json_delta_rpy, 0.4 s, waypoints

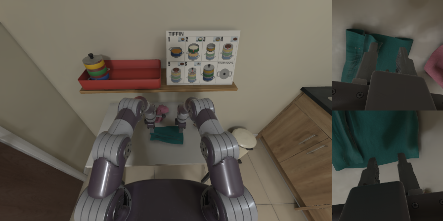R 540 -109 42, -1 -1 -100, 100 -1 -1, 33. L 539 102 49, -1 0 -100, 100 1 -1, 33. Base. Head 0 48. Camera 23 0 833, 67 0 -74, 0 -100 0

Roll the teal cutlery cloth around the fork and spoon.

{"right": {"position": {"x": 21.0, "y": -2.1, "z": 3.1}, "rotation": {"roll": 0.0, "pitch": -0.6, "yaw": 0.0}, "grip": 0.38}, "left": {"position": {"x": 15.3, "y": -3.5, "z": -0.9}, "grip": 0.38}, "base": {"forward": -0.1, "left": 0.0, "turn_left": 0.0}}
